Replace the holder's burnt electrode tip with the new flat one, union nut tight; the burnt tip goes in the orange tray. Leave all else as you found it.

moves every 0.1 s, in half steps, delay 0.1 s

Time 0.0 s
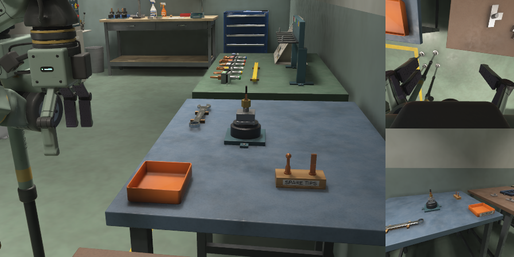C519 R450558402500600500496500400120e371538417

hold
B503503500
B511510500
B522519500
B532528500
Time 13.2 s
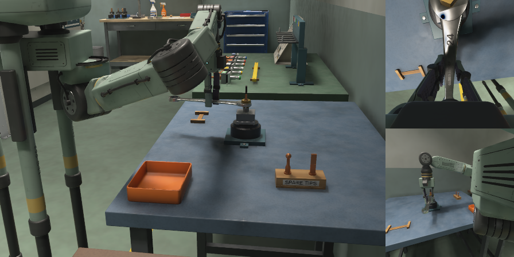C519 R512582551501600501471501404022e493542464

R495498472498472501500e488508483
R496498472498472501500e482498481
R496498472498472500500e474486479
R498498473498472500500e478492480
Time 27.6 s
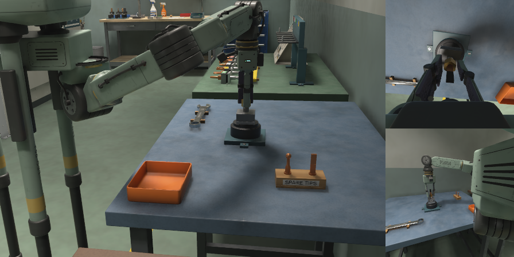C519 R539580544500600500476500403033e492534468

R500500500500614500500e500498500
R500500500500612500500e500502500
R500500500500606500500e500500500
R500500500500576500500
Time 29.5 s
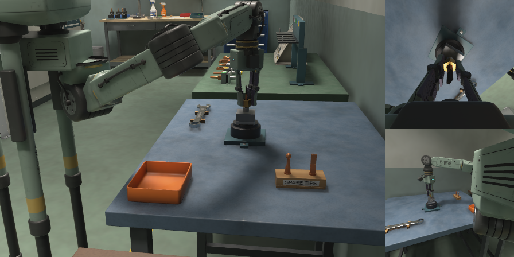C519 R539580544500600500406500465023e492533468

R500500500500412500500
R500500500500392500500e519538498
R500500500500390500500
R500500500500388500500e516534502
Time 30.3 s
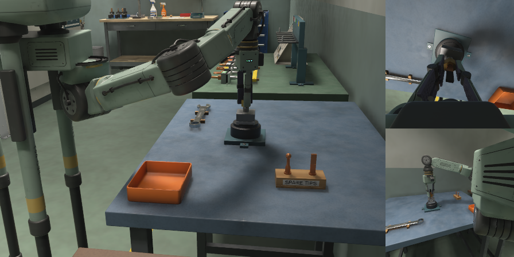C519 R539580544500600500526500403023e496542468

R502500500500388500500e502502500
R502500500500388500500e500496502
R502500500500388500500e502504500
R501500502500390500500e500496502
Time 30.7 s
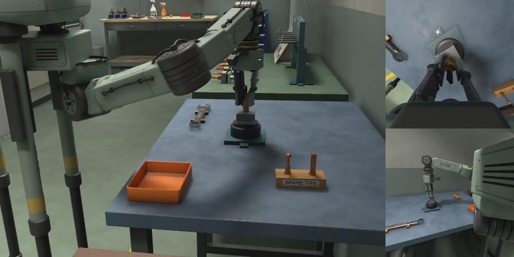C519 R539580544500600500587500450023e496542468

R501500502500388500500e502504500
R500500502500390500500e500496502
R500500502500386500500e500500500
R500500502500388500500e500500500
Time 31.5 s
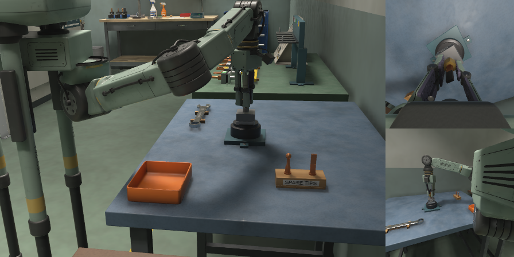C519 R539579544500600500549500587023e496542468

R500500502500388500500e498496500
R500500502500386500500e500500500
R500500502500388500500e506510501
R500500502500386500500e504508501
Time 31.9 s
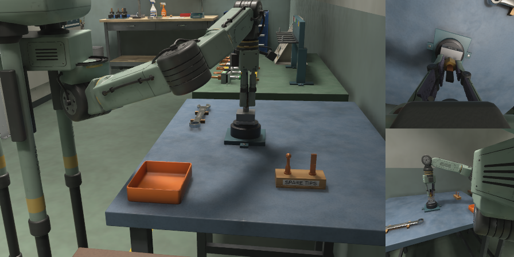C519 R539579544500600500472500596023e496543468

R500500500500396500500e500500500
R500500500500426500500
R500500500500462500510
R500500500500486500500
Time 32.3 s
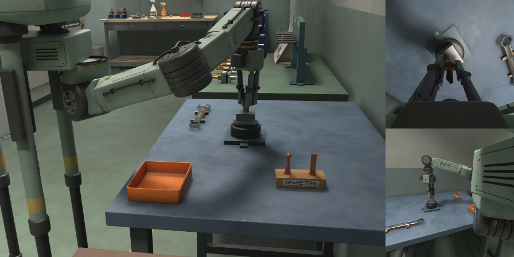C519 R539579544500600500427500568025e497544468

hold
hold
R500500500500508500500
R500500500500544500500e490482498
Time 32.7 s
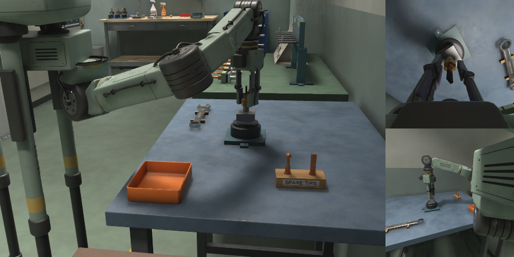C519 R539579544500600500427500568033e497544468

R500500500500584500500
R500500500500608500500e482460500
R500500500500612500500
R500500500500614500500e479456501
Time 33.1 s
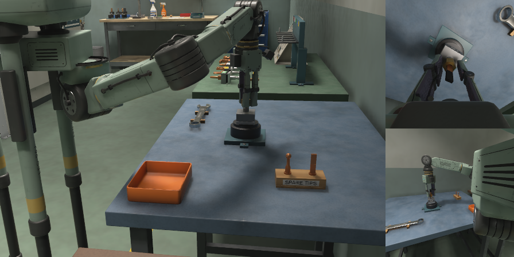C519 R539579544500600500485500599033e494537468

R500500500500614500500e487476501
R500498500500614500500
R500500500500614500500e500504498
R500500500500612500500
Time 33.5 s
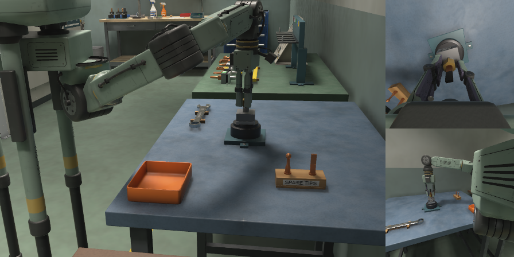C519 R539579544500600500560500580033e492533468

R500500500500612500500e502506499
R500500500500614500500e500500500
R500500500500612500500e502506499
R500500500500612500500e500500500
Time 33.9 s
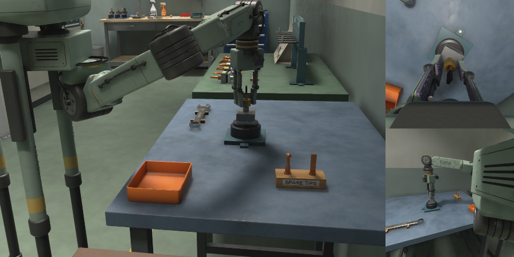C519 R539579544500600500599500512033e492534468

R500500500500612500500e502502500
R500500500500612500500e500500500
R500500500500612500500e502502500
R500500500500614500500e500498502
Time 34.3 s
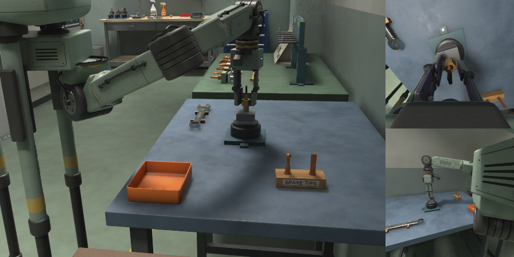C519 R539579544500600500579500438033e492534468

R500500500500614500500e502502500
R500500500500614500500e498498500
R500500500500612500500e502502500
R500500500500612500500e500500500
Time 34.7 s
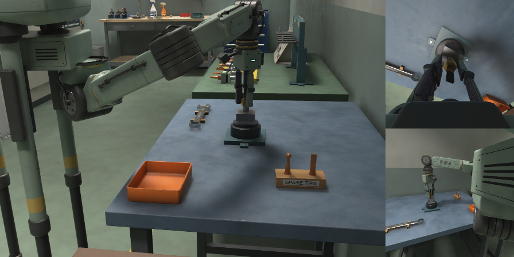C519 R539579544500600500511500401033e492534468

R500500500500612500500e502504500
R500500500500612500500e500500500
R500500500500612500500e500502500
R500500500500614500500e498498500
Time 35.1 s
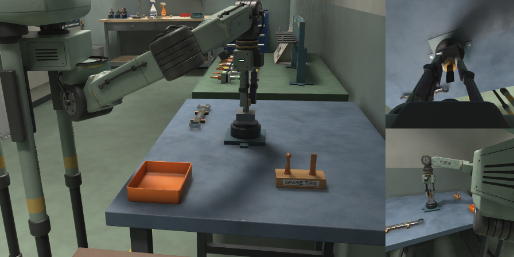C519 R539579544500600500437500423033e492534468

R500500500500608500500
R500498500500574500500
R500500500500540500500e500502498
hold
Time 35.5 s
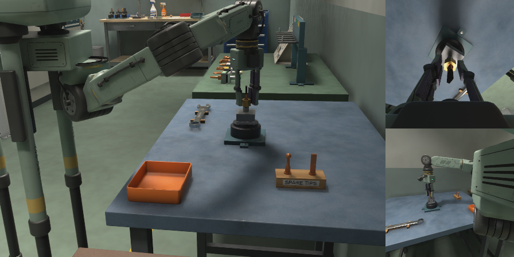C519 R539579544500600499405500467033e491532469

hold
R500500500
R500500500500500500467
hold
hold
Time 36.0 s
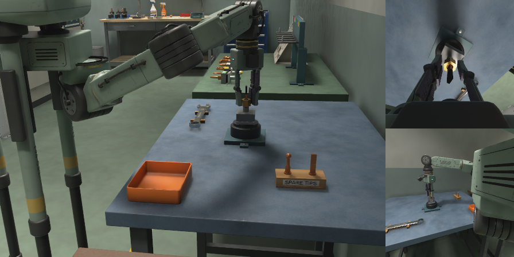C519 R539579544500600500405500469032e492533469

hold
hold
hold
hold
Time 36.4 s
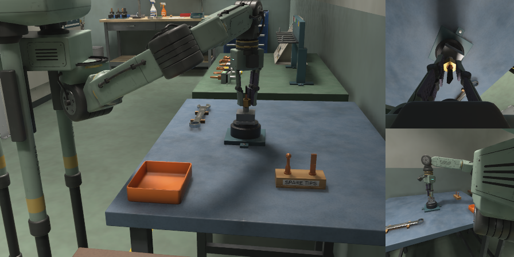C519 R539579544500600500405500469023e492533469

hold
hold
hold
R500498500500456500500
R500498500502412500500
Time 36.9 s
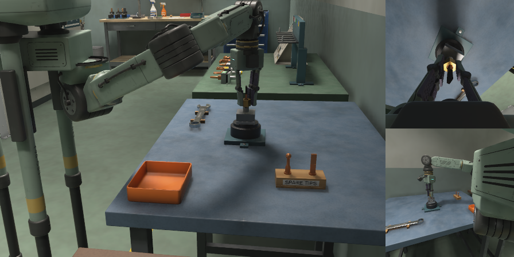C519 R539579544500600499409500459023e492535468

R500498500502390500500e517540496
R500498500500388500500
R500498500500386500500e512526501
R500498500500386500500e504506501
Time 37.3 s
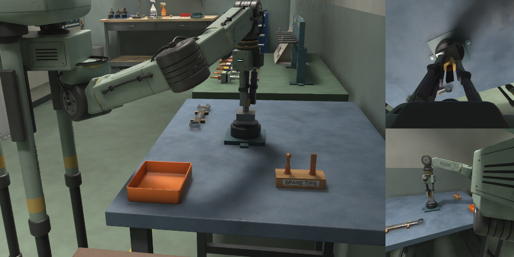C519 R539579544500600500463500407023e496542468

R500498500500386500500e502504500
R500498500500386500500e498496500
R502498500500388500500e500502500
R502498500500386500500e498496500
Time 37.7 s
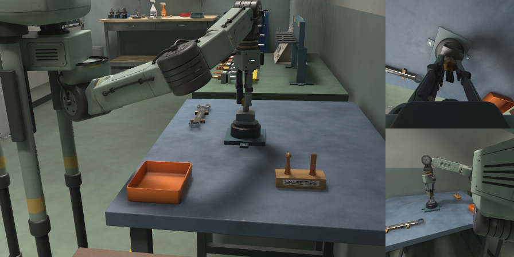C519 R539579544500600500542500409023e496542468

R502498500500388500500e500498500
R500498500500388500500e502502500
R500498500500388500500e500496502
R500498502500388500500e503504503
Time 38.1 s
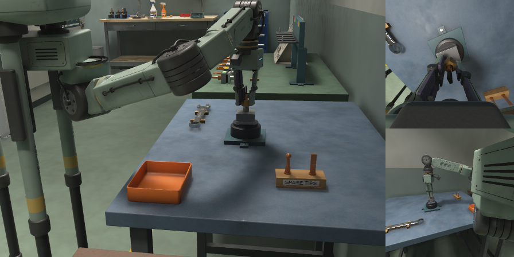C519 R539579544500600500594500466023e496542468

R500498502500386500500e498494501
R500498502500388500500e501500502
R500498502500386500500e498496500
R500498502500388500500e500498500
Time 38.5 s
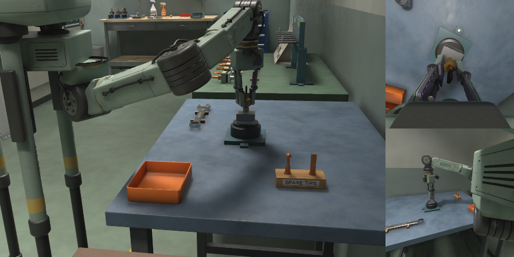C519 R539579544500600500590500544023e496542468

R500498502500388500500e502502500
R500498502500388500500e500496502
R500498502500386500500e503504503
R500498502500386500500e498494501
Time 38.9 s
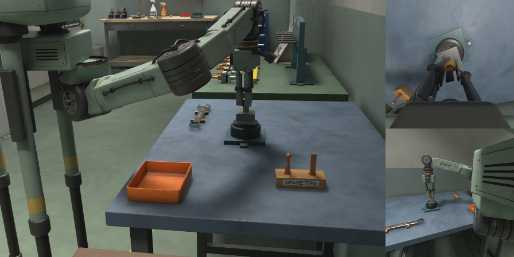C519 R539579544500600500533500594023e496542468

R500498502500386500500e502502500
R500498502500388500500e498496500
R500498500500388500500e500498500
R500498500500392500500e504508501
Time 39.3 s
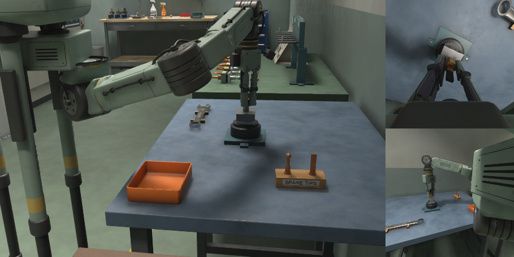C519 R539579544500600500455500589023e496542468

R500500500500424500500
R500500500500460500510
R500500500500486500500
hold
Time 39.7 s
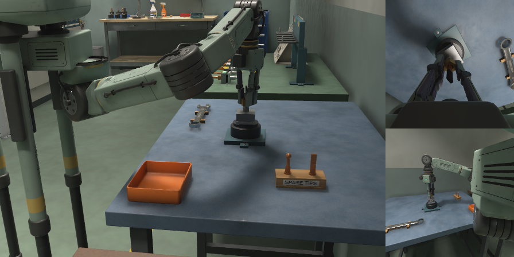C519 R539579544500600500426500567028e497545468

hold
R500500500500508500500
R500500502500544500500e492480500
R500500500500584500500
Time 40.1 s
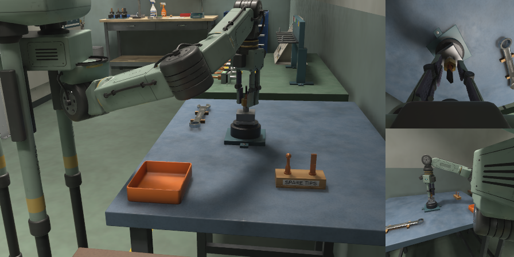C519 R539579544500600500434500575033e497544468

R500498500500608500500e482462498
R500498500500612500500
R500500500500614500500e479458501
R500500500500614500500
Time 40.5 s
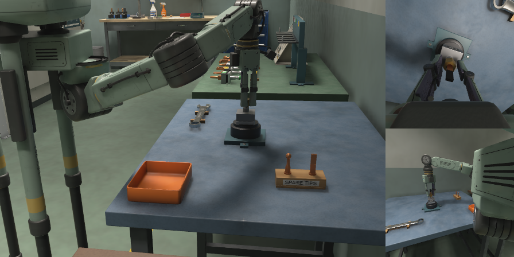C519 R539579544500600500505500600033e493536468

R500500498500612500500e492486500
R500498500500612500500
R500502500500612500500e502506499
R500500500500614500500
